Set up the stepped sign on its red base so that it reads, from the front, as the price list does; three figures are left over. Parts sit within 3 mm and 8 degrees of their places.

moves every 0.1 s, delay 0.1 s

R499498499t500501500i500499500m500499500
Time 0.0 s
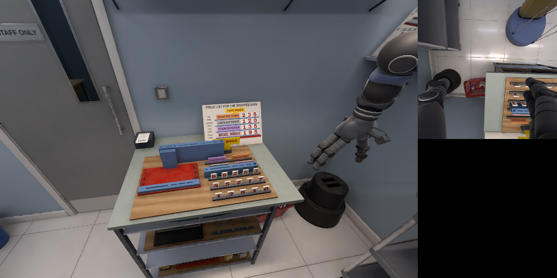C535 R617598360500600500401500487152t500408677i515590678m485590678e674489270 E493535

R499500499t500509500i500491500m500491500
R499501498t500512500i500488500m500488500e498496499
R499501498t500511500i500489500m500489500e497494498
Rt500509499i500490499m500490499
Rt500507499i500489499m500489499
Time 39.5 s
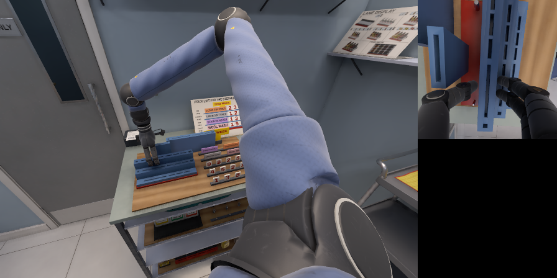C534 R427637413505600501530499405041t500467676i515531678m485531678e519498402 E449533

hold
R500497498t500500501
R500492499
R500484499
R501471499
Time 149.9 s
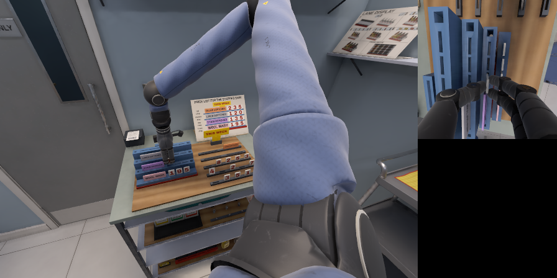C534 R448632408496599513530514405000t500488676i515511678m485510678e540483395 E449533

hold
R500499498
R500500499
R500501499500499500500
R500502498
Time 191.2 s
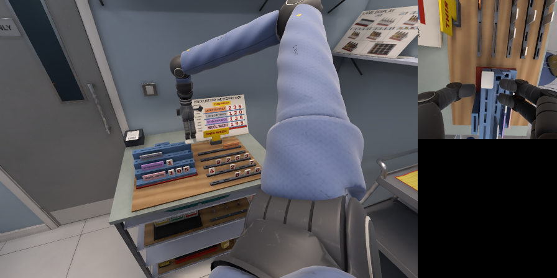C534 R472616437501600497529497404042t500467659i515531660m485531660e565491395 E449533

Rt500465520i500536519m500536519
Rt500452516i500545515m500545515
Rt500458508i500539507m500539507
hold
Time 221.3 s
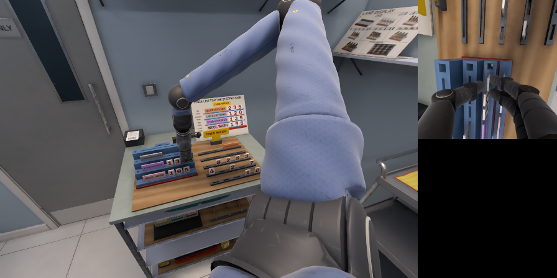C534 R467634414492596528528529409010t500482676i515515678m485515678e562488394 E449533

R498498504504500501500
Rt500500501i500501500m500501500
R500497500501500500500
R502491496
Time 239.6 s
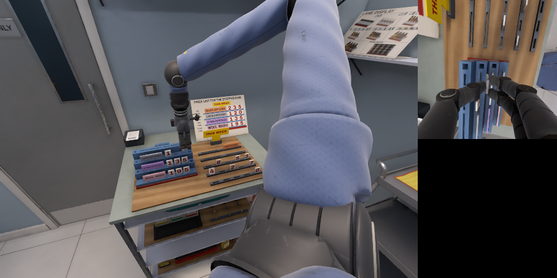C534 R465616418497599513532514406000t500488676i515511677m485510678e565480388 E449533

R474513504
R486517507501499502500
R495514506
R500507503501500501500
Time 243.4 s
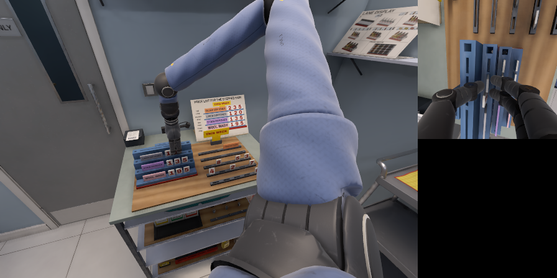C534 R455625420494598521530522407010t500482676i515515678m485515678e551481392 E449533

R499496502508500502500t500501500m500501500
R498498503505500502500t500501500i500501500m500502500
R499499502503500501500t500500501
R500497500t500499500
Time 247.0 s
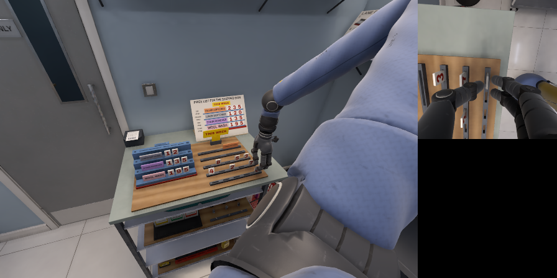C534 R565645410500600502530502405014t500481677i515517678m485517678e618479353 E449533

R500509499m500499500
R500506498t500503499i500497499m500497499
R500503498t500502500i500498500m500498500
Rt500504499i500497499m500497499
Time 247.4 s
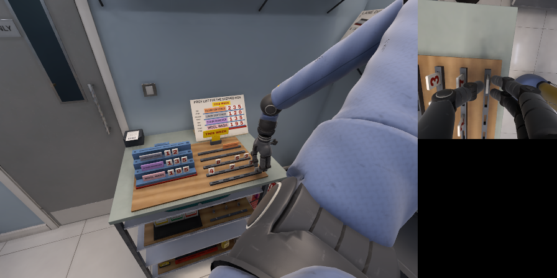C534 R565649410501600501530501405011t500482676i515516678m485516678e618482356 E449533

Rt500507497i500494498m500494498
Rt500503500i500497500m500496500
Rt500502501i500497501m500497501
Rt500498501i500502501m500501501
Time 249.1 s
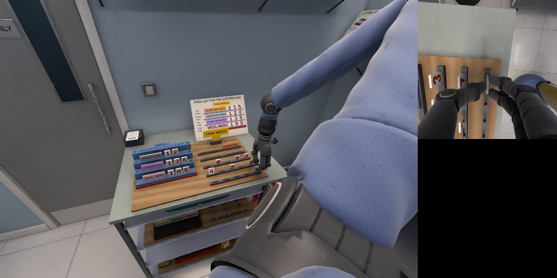C534 R565646410501600502530501405000t500488675i515511677m485511677e618480355 E449533

R499482499
R498481499
R488477500501500501500
R474473502
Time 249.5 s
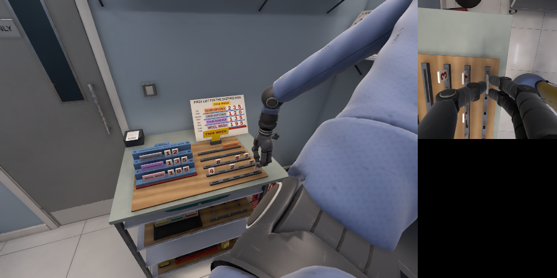C534 R564639410501600502530501405000t500488675i515511677m485511677e617475351 E449533

R459476503501500500500
R446483503502499500500
R441487504502499501500
R440487505e481510529
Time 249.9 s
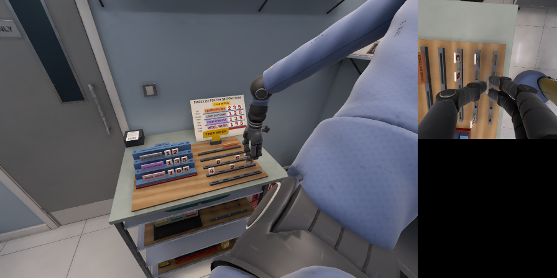C534 R548630412500600504530504405000t500488675i515511677m485511677e613474354 E449533

R441487504502500501500e477508529
R441486503e475508529
R441486503502500502500e472507528
R441486504502500502500e468503526
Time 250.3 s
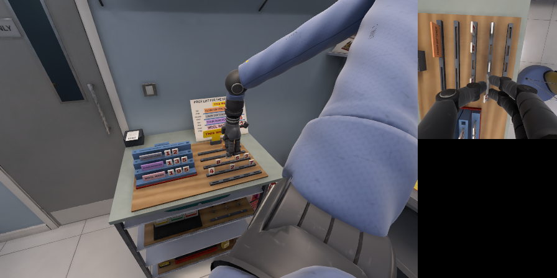C534 R522625414500600507530507405000t500488675i515511677m485511677e603476365 E449533

R441486504502499502500e463500524
R441486504502499502500e459497521
R441486504503500502500
R442486504503500502500
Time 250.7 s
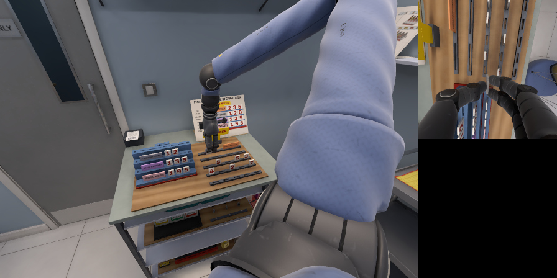C534 R497619416498600510531510405000t500488675i515511677m485511677e585474376 E449533

R444487504
R448491505502499502500
R459503509
R473514511
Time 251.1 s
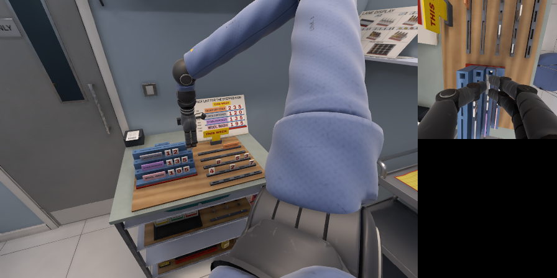C534 R472615418497599513531513406000t500488675i515511677m485511677e564470381 E449533

R487518511
R497514508
R501507503501500501500
R500502499
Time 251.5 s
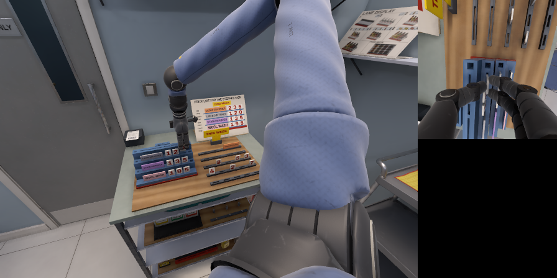C534 R465622423497599513531513406000t500488675i515511677m485511677e555474386 E449533

hold
hold
hold
R501499499
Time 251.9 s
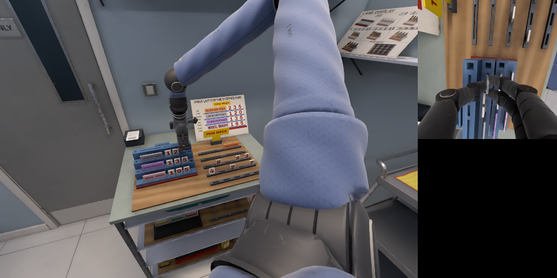C534 R464623423496599514531514406000t500488675i515511677m485511677e554474387 E449533

hold
hold
hold
R500499499
R500501499
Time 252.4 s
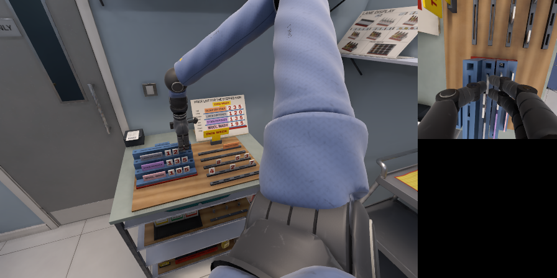C534 R464623423496599514531514406000t500488675i515511677m485511677e555474387 E449533

R500502499499500499500
R500502499
R500502499499500500500
R500502499
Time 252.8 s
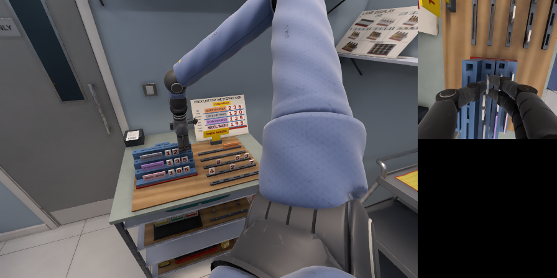C534 R464625423497599512531513406000t500488675i515511677m485511677e553475387 E449533

R501502499
R500502498
R500502498501500500500
R500501499
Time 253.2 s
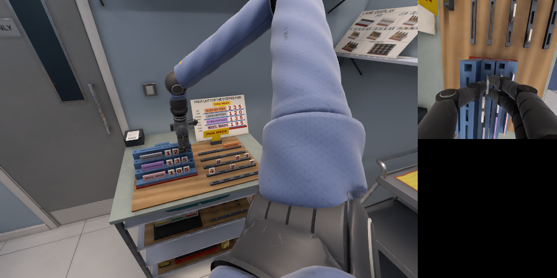C534 R464626423496599512531512406000t500488675i515511677m485511677e553476388 E449533

R500500499
hold
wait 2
R501498498t500504498i500496498m500496498
R501498497t500501500i500499500m500499500
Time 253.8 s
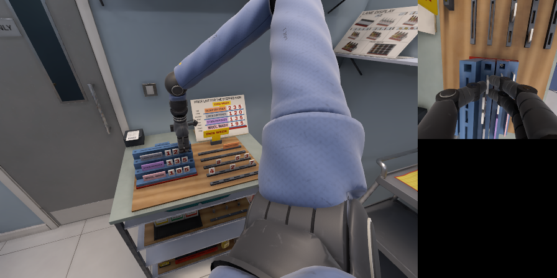C534 R464627423497599513531513406000t500488675i515511677m485511677e553476388 E449533

Rt500498500i500502500m500502500
Rt500497500i500503500m500503500
Rm500503500
Ri500502500
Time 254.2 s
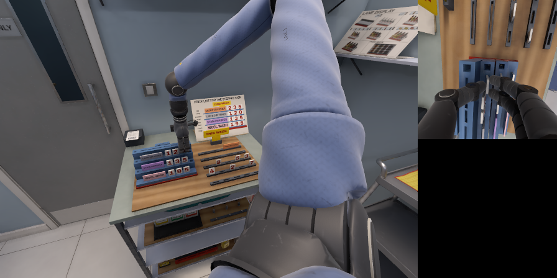C534 R465627423496599513531513406004t500486676i515513678m485513678e553476388 E449533

Rm500501500
R500498498501500500500t500499500
R500495498505501502500
R500492498509501504500t500498500
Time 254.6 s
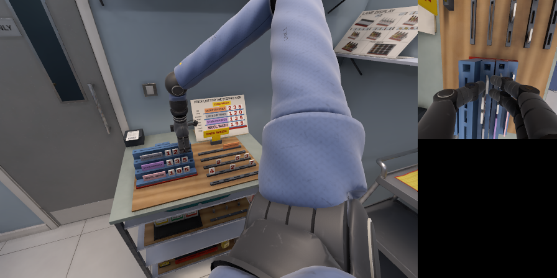C534 R465627423497599513531513406007t500485675i515515678m485514678e553476388 E449533

R501492498511501504500t500499500e508496496
R500494500511501503500i500501500m500501500
R498495502509500503500t500499501
R498497503506500502500m500502500
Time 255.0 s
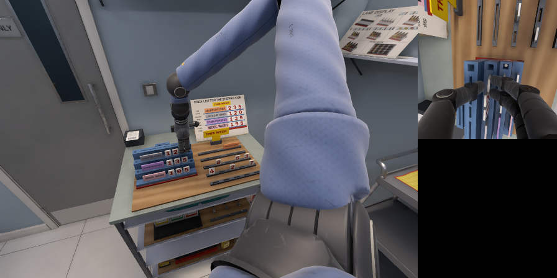C534 R464624424492596527529528409009t500484675i515515678m485515678e555474386 E449533

R499498502503500501500i500501500
R500498500t500499500
R501492496t500499500
R504487495t500498500i500501500m500501500
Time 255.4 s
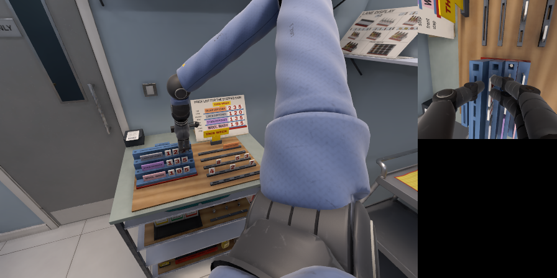C534 R464624425490594532528534410011t500483676i515516678m485516678e556474386 E449533

R512484497499500500500
R521486504498500499500
R534495514496500498500
R542505524495500498500
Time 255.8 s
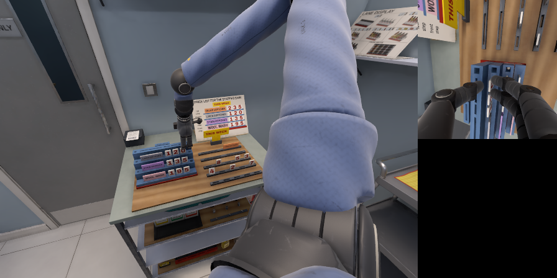C534 R469619425490595531528533410014t500481676i515517678m485517678e564472383 E449533

R547510528494500498500
R549511529495500498500
R549510528495500497500e527515499
R550510528495501497500e520512499
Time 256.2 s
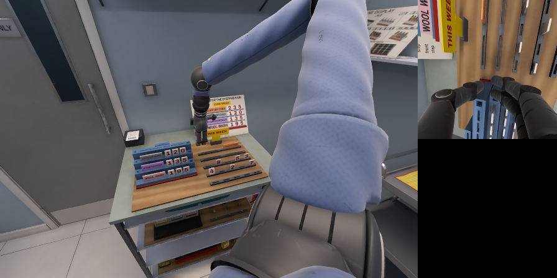C534 R488623437492597523529524408014t500481676i515517678m485517678e581480382 E449533

R550510529495501497500
R550510530495500497500
R550511530495500497500
R550510529495500497500
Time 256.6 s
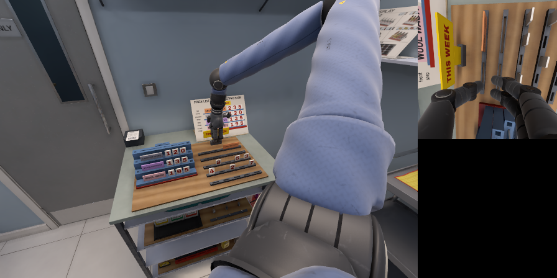C534 R510628450496599514530515406014t500481676i515517678m485517678e589485381 E449533

R550510529495500497500
R548511528495501497500
R541515523496501498500e493514512
R532519518497500498500e493516513
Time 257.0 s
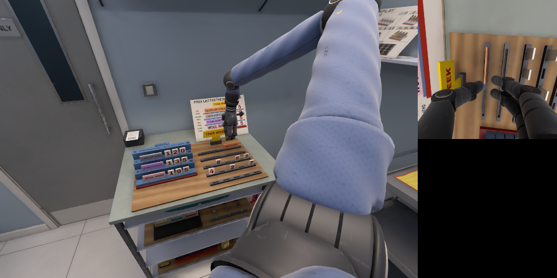C534 R531634463499600505530505405014t500481676i515517678m485517678e591489383 E449533

R518518509
R506514502500500499500
R501507499
R500502498
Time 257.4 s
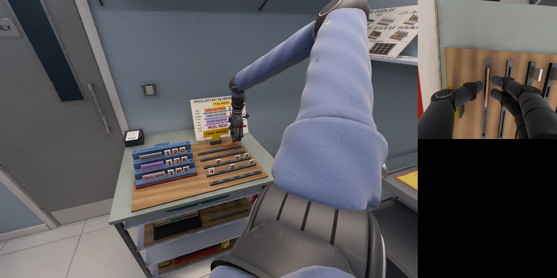C534 R540642468500600501530501405014t500481676i515517678m485517678e590494386 E449533

hold
hold
hold
R499505498
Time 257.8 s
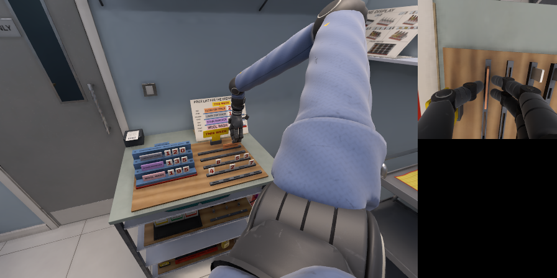C534 R540643468501600502530502405014t500481676i515517678m485517678e590494386 E449533

R499511498500500501500
R499513498
R500510498m500501500
R500506498t500505498i500497499m500497499
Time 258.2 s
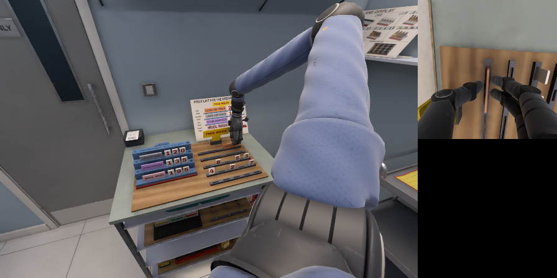C534 R540647468500600502530502405014t500481676i515517678m485517678e590497388 E449533

R500502498t500503500i500497500m500498500
Rt500504500i500496500m500496500
R500499499t500502501i500497501m500497501
Rt500503501i500496501m500496501
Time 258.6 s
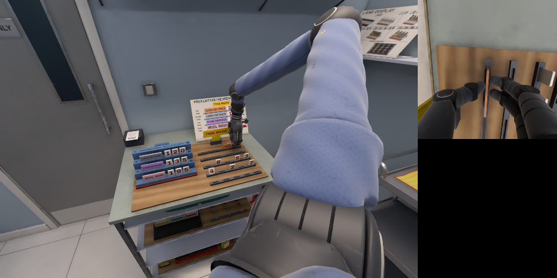C534 R540649467500600502530502405008t500484676i515515678m485515677e590499388 E449533

Rt500504500i500495500m500496500
Rt500505500i500494500m500495500
Rt500500499i500499500m500494500
Rt500510495i500491496m500492496
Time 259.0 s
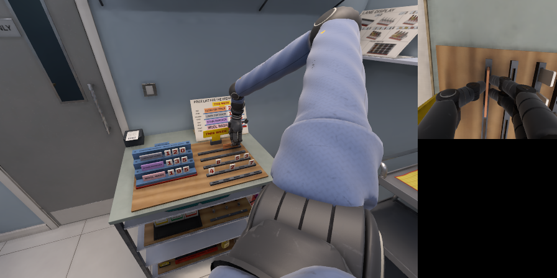C534 R540649468500600502530502405002t500487677i515511679m485512678e590499389 E449533

Rt500520490i500484492m500485493
Rt500528485i500479489m500481489
R500496498
R500490498i500479490m500480490
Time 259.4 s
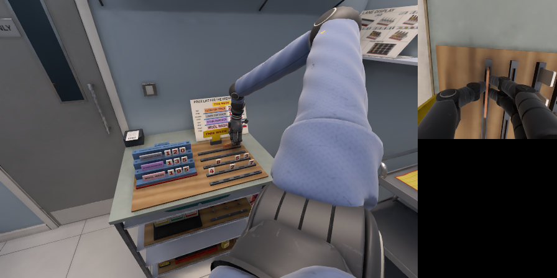C534 R540650468500600502530502405000t500488676i515510678m485510678e590499389 E449533

R500481498
R500466498
R500453498
R499442498
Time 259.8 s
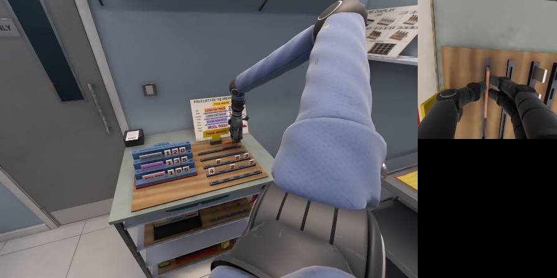C534 R540642467500600502530502405000t500489676i515510678m485510678e591494386 E449533

R497441497
R487452493
R474466489
R460480483
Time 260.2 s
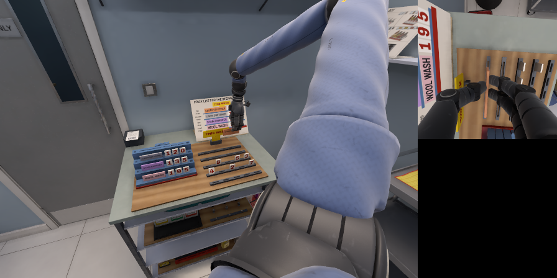C534 R537619466499600503530503405000t500489676i515510678m485510678e590481378 E449533

R448489479e475494509
R443493477498500500500
R442492476
R442493475499500500500
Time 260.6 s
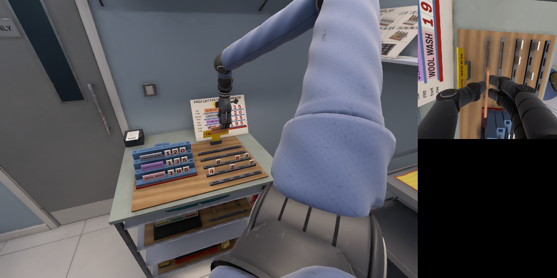C534 R517614459501600501530501405000t500489676i515510678m485510678e580476379 E449533

R442492476
R442493476499500501500
R442493476499500501500
R442493476
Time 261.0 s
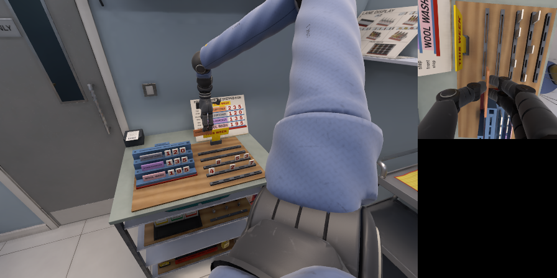C534 R492611449501600500530500405000t500489676i515510678m485510678e567474383 E449533

R443492476499500501500
R442492476e467507512
R442493476499500501500e467511513
R443494476e468516516
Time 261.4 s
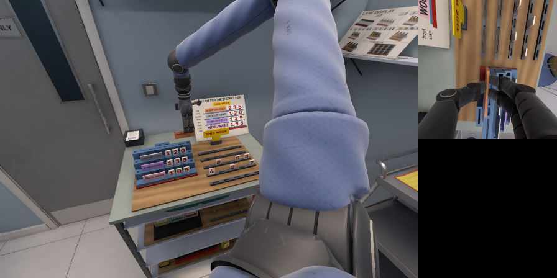C534 R467609439501600500530499405000t500489676i515510678m485510678e551472386 E449533

R442493476499500501500e466517516
R443493477499500501500e465519516
R445495478e464521515
R455503481499500501500e469523515
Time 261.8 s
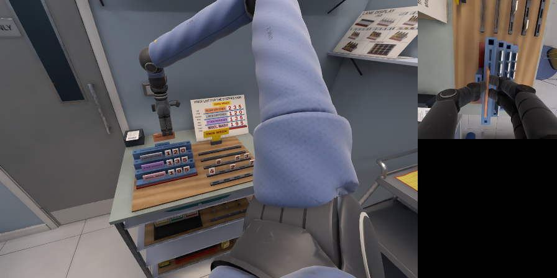C534 R442606429501600498530498405000t500489676i515510678m485510678e537477391 E449533

R467511486e474519512
R483515492e483515509
R495514496
R501509498
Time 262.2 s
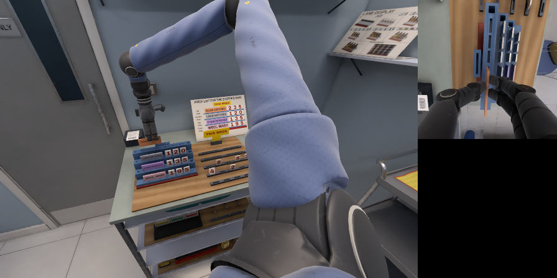C534 R427611423502600497530497405000t500489676i515510678m485510678e526484395 E449533

R501503498
hold
R499499498500500500500
hold
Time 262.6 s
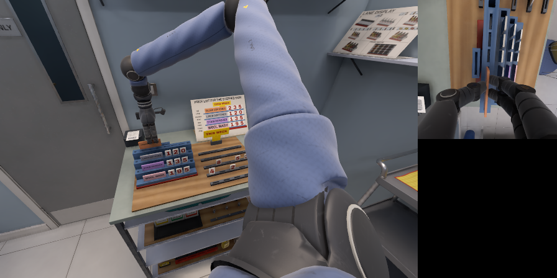C534 R427614423501600497530497405000t500489676i515510678m485510678e526485396 E449533

hold
R501498499
hold
hold
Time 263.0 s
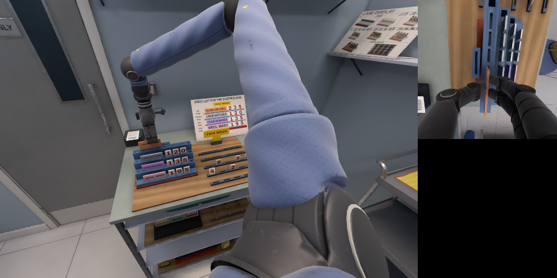C534 R427614423501600497530497405000t500489676i515510678m485510678e525485396 E449533

hold
R500499498499500500500
R500500498498500499500
R500502498498500499500
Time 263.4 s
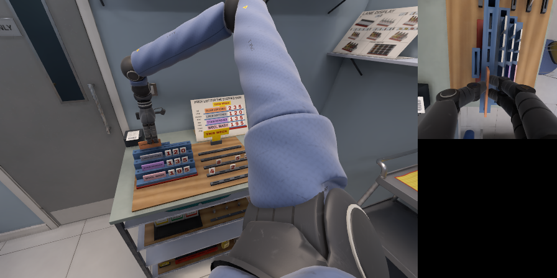C534 R427614423501600496530496405000t500489676i515510678m485510678e525486396 E449533

R500503498498500499500
R500503498
R500503498
R500503498
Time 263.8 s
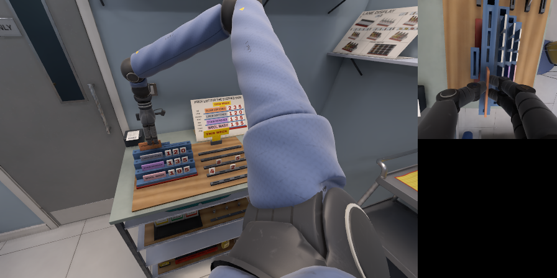C534 R427616423502600494530493405000t500489676i515510678m485510678e524486396 E449533

R500503498
R501503499
R501502499
hold
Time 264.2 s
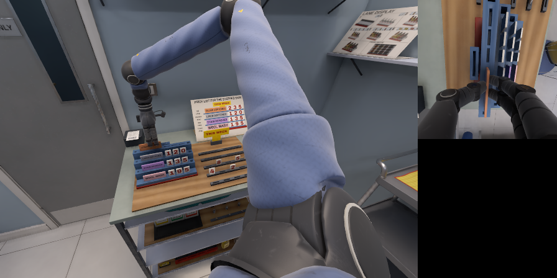C534 R427618423502600494530493405000t500489676i515510678m485510678e523487397 E449533

R500499498
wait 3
Rt500513494i500489495m500490495
Rt500499500i500499500m500499500
Rt500499500i500501500m500501500
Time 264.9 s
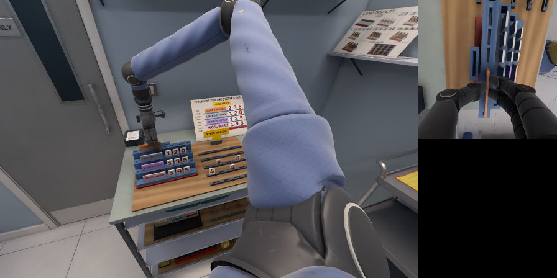C534 R427618423502600494530493405000t500488676i515510678m485510678e523488397 E449533

Rt500498500i500503500m500502500
Rt500497500i500504500m500504500
Rt500495500i500506500m500506500
Rt500495500i500505500
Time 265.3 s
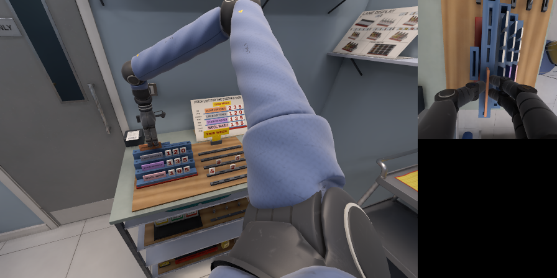C534 R427618423502600494530493405005t500485676i515513678m485513678e523488397 E449533

Rt500497500
hold
hold
R501494498
R501487498
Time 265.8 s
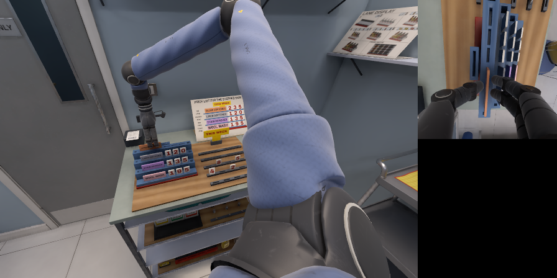C534 R427618423502600494530493405014t500481676i515517678m485517678e523488397 E449533

R504479498
R510473498
R524479496
R540494495501500500500e540504503
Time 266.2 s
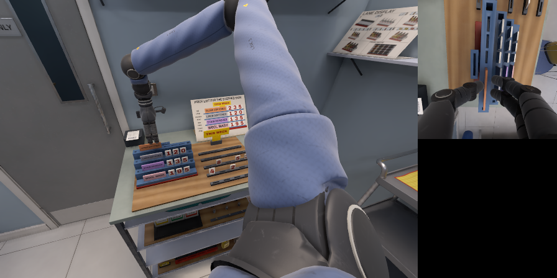C534 R429611423502600494530494405014t500481676i515518678m485517678e527484395 E449533

R552508495
R558514495501500500500
R561516494501500500500
R561517493501500500500
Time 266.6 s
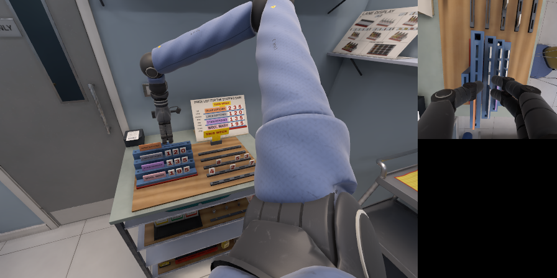C534 R450613421501600495530495405014t500481676i515518678m485517678e548487396 E449533

R561517493502500500500e560527499
R561516493e561533498
R557515494501500499500e557535496
R550513495501500499500
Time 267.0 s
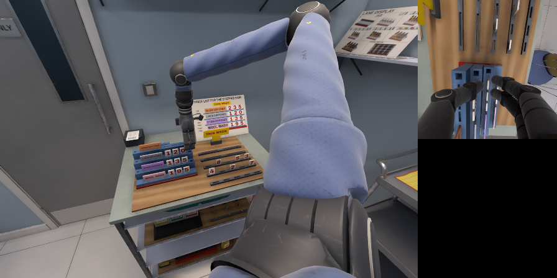C534 R476620419500600498530498405014t500481676i515518678m485518678e576498395 E449533

R544512495
R534509496
R524505497501500499500
R517503498
